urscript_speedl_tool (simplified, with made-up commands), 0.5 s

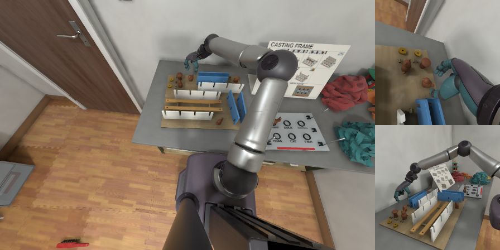R 28 570 680, 1 100 1, -74 1 68, 45, tips 14 17 124, 24 77 125, 6 77 125, -10 40 66, -21 39 60. Base. Camera 671, 0 90 44, 100 0 0

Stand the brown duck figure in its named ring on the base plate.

speedl(in_tool([0.000, 0.003, 0.010, 0.00, 0.00, -0.03]), a=5)
rq_move(135)
set_thumb([0.000, 0.000, 0.000])
set_index([0.000, 0.000, 0.000])
set_middle([0.000, 0.000, 0.000])
set_ring([0.000, 0.000, 0.000])
set_little([0.000, 0.000, 0.000])
set_base([0.000, 0.000, 0.000])
